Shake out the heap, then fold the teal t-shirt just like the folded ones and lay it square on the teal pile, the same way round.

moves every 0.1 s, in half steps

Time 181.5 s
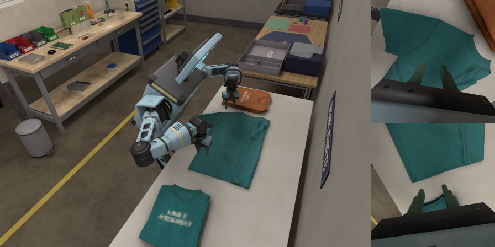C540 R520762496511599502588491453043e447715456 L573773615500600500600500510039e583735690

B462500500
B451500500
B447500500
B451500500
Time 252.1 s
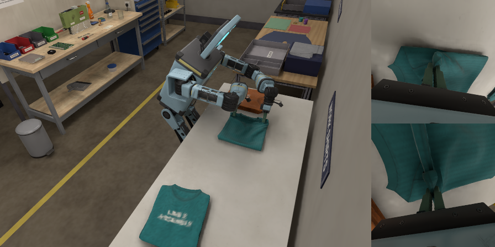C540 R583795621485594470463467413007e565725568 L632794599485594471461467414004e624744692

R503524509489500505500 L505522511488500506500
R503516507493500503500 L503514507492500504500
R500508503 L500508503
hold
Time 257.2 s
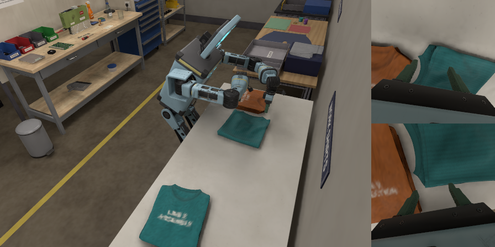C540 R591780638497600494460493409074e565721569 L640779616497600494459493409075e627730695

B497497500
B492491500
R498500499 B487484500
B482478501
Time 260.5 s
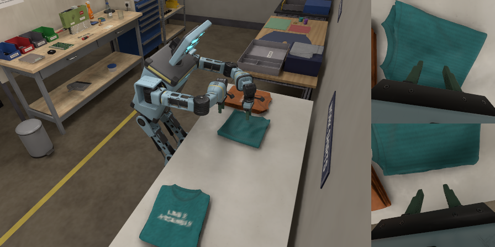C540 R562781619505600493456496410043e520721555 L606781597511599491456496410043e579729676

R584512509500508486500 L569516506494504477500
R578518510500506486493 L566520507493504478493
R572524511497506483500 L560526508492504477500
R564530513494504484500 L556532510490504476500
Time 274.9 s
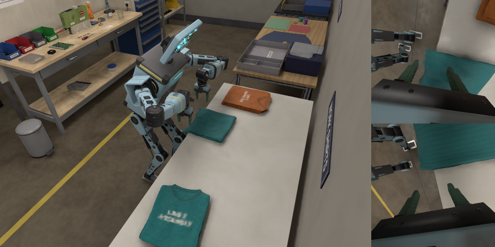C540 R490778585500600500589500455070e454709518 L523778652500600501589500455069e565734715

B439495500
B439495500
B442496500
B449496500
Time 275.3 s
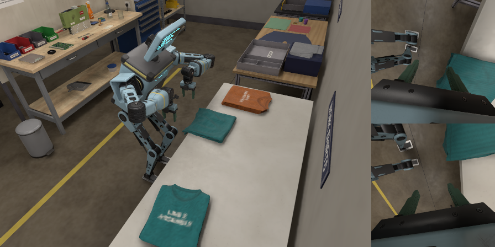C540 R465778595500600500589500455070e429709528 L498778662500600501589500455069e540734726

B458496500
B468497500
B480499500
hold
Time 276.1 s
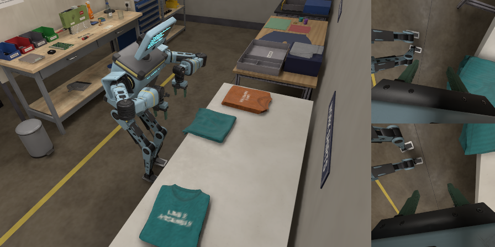C540 R452778600500600500589500455070e415709533 L485778667500600501589500455069e526734731

hold
hold
hold
hold
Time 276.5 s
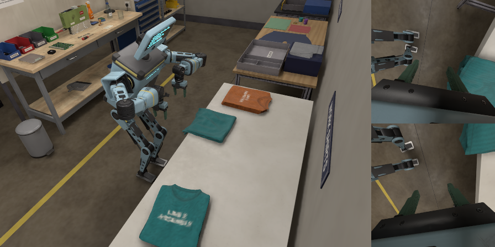C540 R451778600500600500589500455070e415709533 L484778667500600501589500455069e526734731

hold
hold
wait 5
R501500498 L501500498
R504500498 L504500498 B498500500
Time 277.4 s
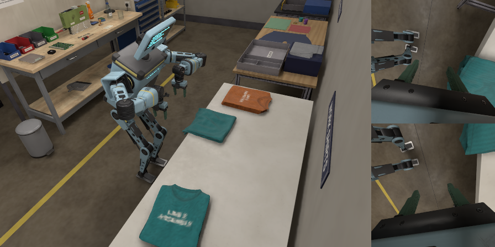C540 R451778600500600500589500455070e415709533 L484778667500600501589500455069e526734731

R508500496 L508500496 B496500500
R511500495 L511500495 B494500500
R513500495 L513500495 B492500500
R516500491 L516500491 B490500500
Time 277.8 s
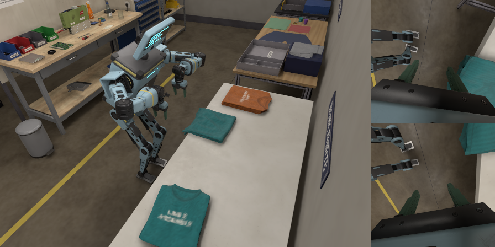C540 R451778600500600500589500455070e413709535 L484778667500600501589500455069e524734733

R518498491 L518498491 B489500500
R521498490 L521498488 B488500500
R525500488 L525500488 B487500500
R526500487 L525500488 B486500500
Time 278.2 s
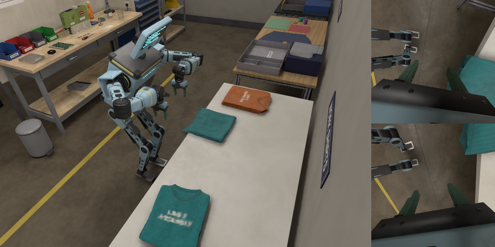C540 R451778600500600500589500455070e409710537 L484778667500600501589500455069e519734735

R526500487 L526500487 B485500500
R526500487 L527500485 B484500500
R527500485 L526500487 B484500500
R527498485 L526500487 B484500500
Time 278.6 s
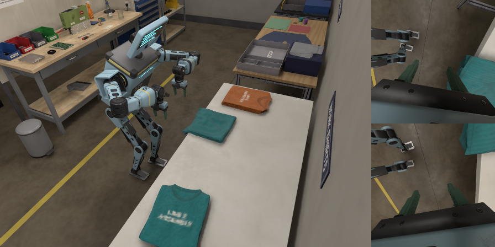C540 R451778600500600500589500455070e404710541 L484778667500600501589500455069e513733738

R526500487e506496502 L529500486 B484500500
R526500487e508494503 L526498487e501494498 B485500500
R525498488e506498502 L524498487 B486500500
R525498488e506500502 L524498487 B487500500
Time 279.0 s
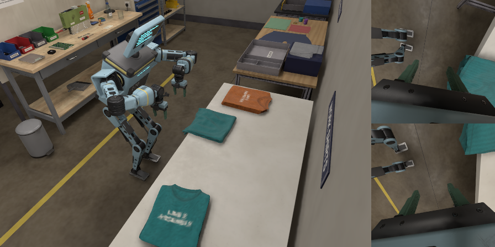C540 R451777600500600500589500455070e400709544 L484778667501600500589500455069e507732740

R520504489e506502502 L521504490 B488500500
R518500491e504498501 L520500492 B490500499
R516500491 L516500494e500498497 B491500499
R512500494 L512500494 B493500500
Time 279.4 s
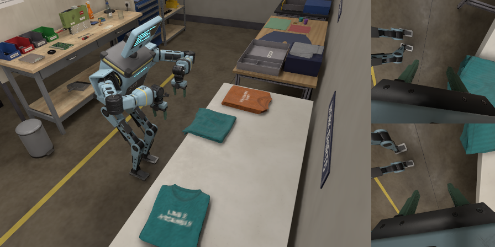C540 R451778600499600500589501455070e397709547 L484778668500600501589500455069e504733741

R511498495 L509498494 B495500501
R506504499 L504506498 B497500500
L504500498
R501500498
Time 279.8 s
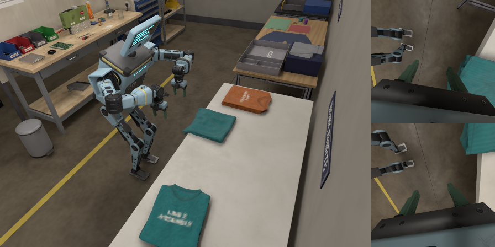C540 R451778601500600500589500455070e396709548 L484778667500600501589500455069e502732742

hold
hold
hold
L501504498498500496500
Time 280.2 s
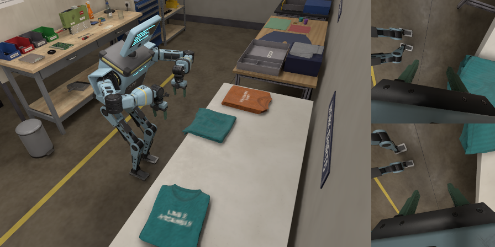C540 R451778600500600500589500455070e396709548 L484778667501600500589499455069e502732742

L504508498496500492503
L507514497493500485500
L509520497489500480504
L512524496488500475500
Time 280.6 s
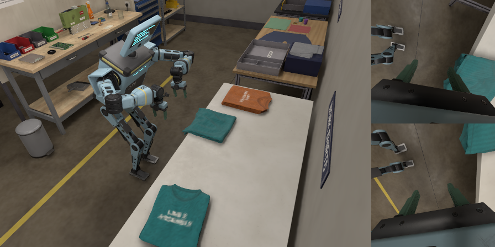C540 R451778600500600500589500455070e396709548 L486782667513599494588486456074e502734743

L515528496486500471503
L515528493485500470500
L513528495485498470500
L513528495485498470500
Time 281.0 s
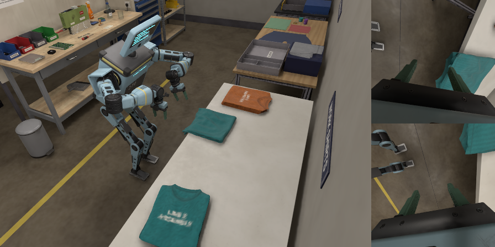C540 R451778600500600500589500455070e396709548 L489788665535592483582461459077e501738745

L513528495485500470505
L513526495485500470500
L513524495485500470500
L513524495486500468500
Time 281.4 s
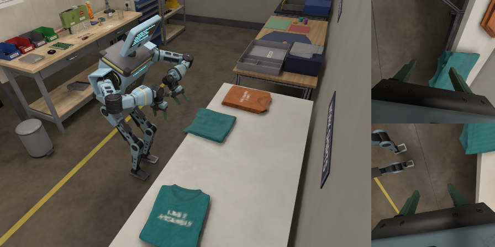C540 R451778600500600500589500455070e396709548 L492794664555579473571439465082e499744746

L513524495484500467505e491526499
L512524496483500469500e491526499
L512524496485500470500
L512524496485500470500
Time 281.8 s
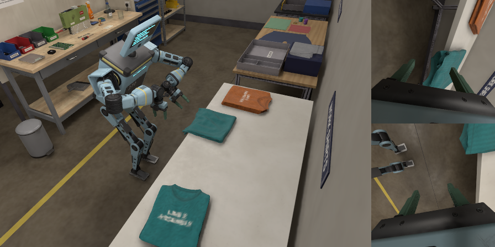C540 R451778600500600500589500455070e396709548 L494799663572560464554420473087e497750746

L512522496485500470505
L509522497486500468500
L509522497486500468500
L509520497487500474500
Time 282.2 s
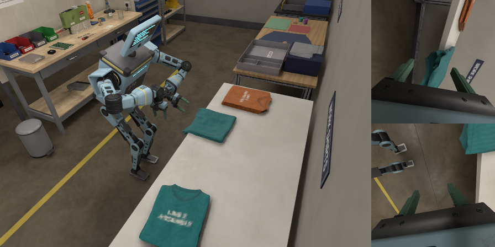C540 R451778600500600500589500455070e396709548 L496804662583538459534407483092e494758745

L507518497489500478500e490520486
L504512498491500484500
L501506498495500489503
hold
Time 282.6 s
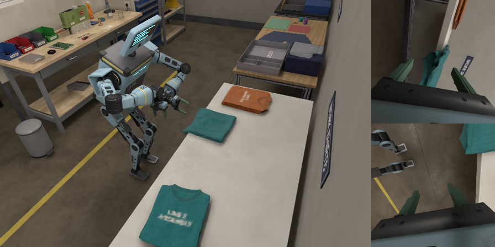C540 R451778600500600500589500455070e396709548 L497806662586526457523403488095e492761743

hold
L502500501
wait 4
R500502507503500500500
R500504517507500500500
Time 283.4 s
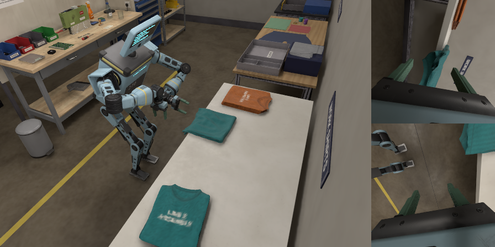C540 R451778601500600501589500455070e396709548 L497806662586526457523403488095e492761743

R501506527514498500500
R503508538522498500500
R503508551526500501500
R503506563532500500500
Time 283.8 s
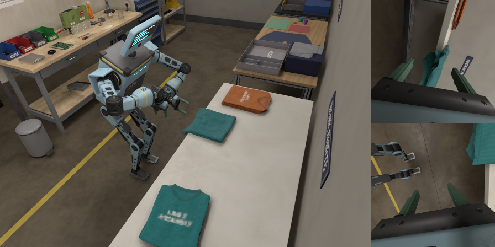C540 R451780609499599515590507456070e397713548 L497806662586526457523403488095e492761743

R504504571537500499500
R505498577543502498500
R508490583547504499500
R510482587552506499500
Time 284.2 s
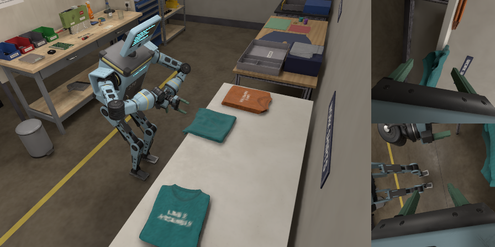C540 R452780624500591541589518459070e398721548 L497806662586526457523403488095e492761743

R516472589556510497500
R522462584558516497500
R529452574562520499500
R537444562563524500500
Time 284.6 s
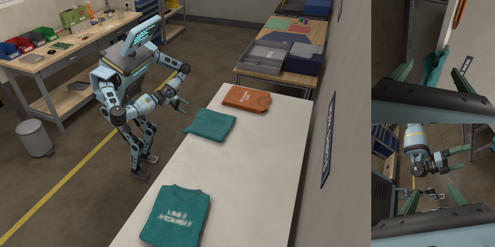C540 R456773643507567574586534461070e397733548 L497806662586526457523403488095e492761743

R546440546563530500500
R555436529563536500500
R564440506562542502500
R571450486560548505500e471568514
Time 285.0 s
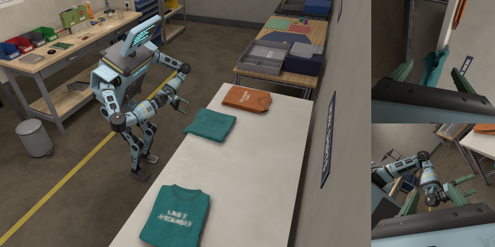C540 R469758652531522593574556462070e393747550 L497806662586526457523403488095e492761743

R571472471555550509500e474564516
R565498470545550512500e478562521
R557520471539550515500
R548528470536550515500
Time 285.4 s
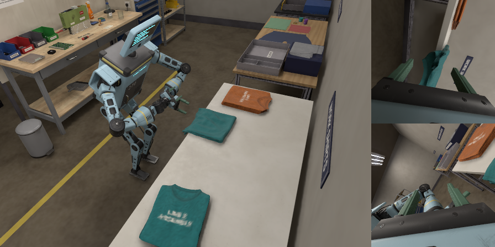C540 R482755646559497580556573461070e388760555 L497806662586526457523403488095e492761743

R538538466535548517500
R530542460532548517500e478552528
R525548454532548517500e478548528
R514552451530548516500
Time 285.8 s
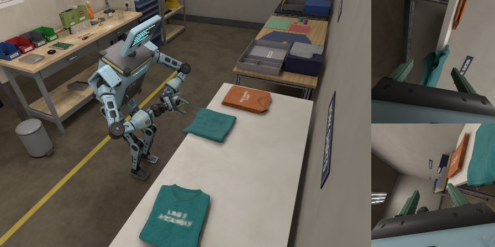C540 R491765637587490548529590466070e383772561 L497806662586526457523403488095e492761743

R505556450529548518500
R495560448526546518500e473540532
R488562448525544517500e472536529
R481562450523544516500e471534531
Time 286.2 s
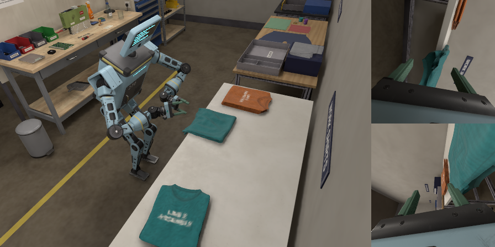C540 R490778626599497514506598479070e377781568 L497806662586526457523403488095e492761743

R474562453520542517500e473532532
R468558456519538515500e472530529
R464558460519536515500e473526528
R461552465514534515500e476522527
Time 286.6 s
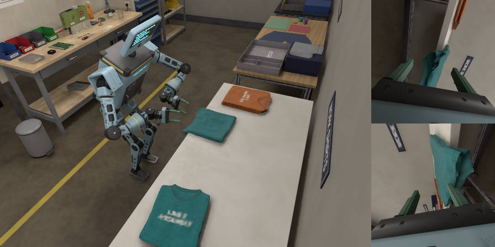C540 R484790617599508488491599493070e371787574 L497807662586526457523403488095e492761743

R462546471512532514500e477520526
R462544474511528512500e480518522
R464538478508524510500e482514519
R468532483508520510500e484512516
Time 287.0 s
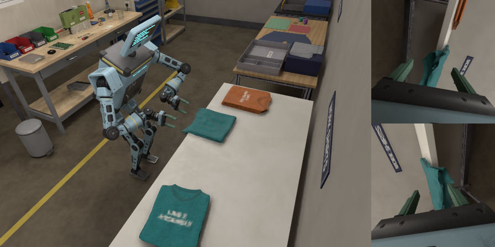C540 R475801610592520465480598506070e366791579 L497806662586526457523403488095e492761743

R475524487507516507500e488508514
R480518491504512505500
R486512492502508504500
R492508497
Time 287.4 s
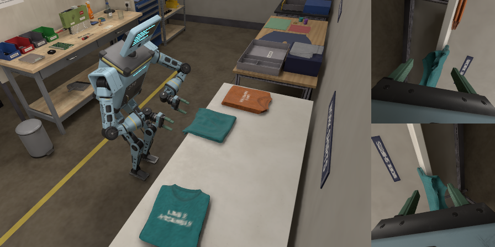C540 R470805607587526458477597511070e363792581 L497806662586526457523403488095e492761743

R498502499500502500500
R500500500
hold
hold
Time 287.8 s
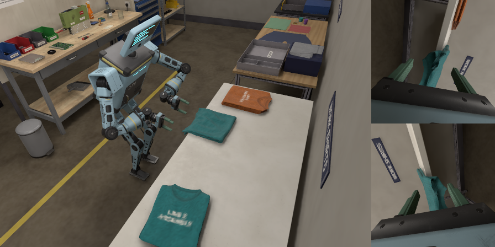C540 R470805607586526457477597511070e363792581 L497806662586526457523403488095e492761743

R506502502500500497503 L505502496498500499500
R516504501498500496515 L510504492496500495505
R529508501496500492500 L521506488494500491500
R540512501495500487516 L530508482494500488510
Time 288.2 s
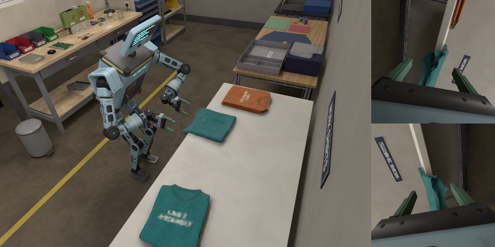C540 R474807608587520456482598509092e365793583 L501807660588520456518402491106e492762742

R549512500491500484500 L539508476491500484500
R554510496491500484510 L544506472491500482503e498504474
R556506490493500485500 L545504473491500484500e501500474
R555504484495500487500 L548500473494500488500
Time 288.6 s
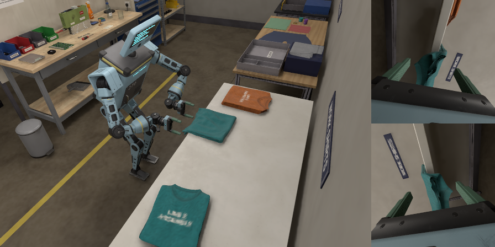C540 R486809606589507455494600503109e373795587 L510809654589507455506400497109e491763737

R554500482497500491500 L550500474496500492500
R553500481496500495500e542490500 L550500474496500495500
R552500478 L552500475498500496500
R552500475500498497500 L553498473
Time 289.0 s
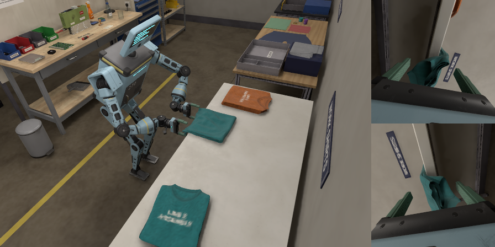C540 R498808602589502455498600501109e383793588 L522809648589502455502400500109e491763733

R545500473500498497500 L546500476500500497500e505490479
R538500473498500499500 L540500481
R527500482 L529500486
R517498490501500498500 L518498491
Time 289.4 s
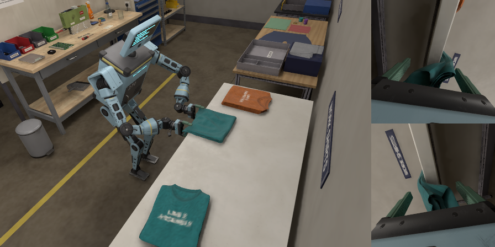C540 R506809597589501455499600500109e389792588 L530809644590500456501400500109e492761729

R506500495 L509500497
L503500500498500499500
hold
hold
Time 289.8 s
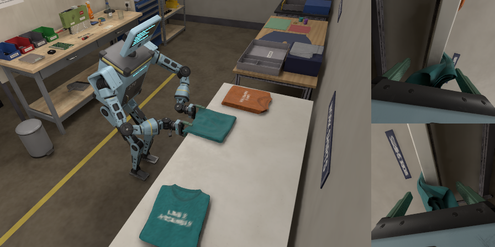C540 R506808596589501455500600501109e389792588 L531809644590500455500400501109e492762729

hold
R500498500 L499498502
R500496500 L499496502
R498494499498500499500 L499492502
R498492499 L499490502503502500500
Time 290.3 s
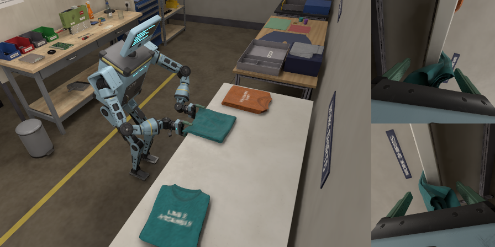C540 R506807596589500455500600500109e389792588 L530807644589500455500400500109e492761729

R497490500 L497490500
R497490500 L496490502
R497490500499500502500 L496490502
R496490502 L496490502
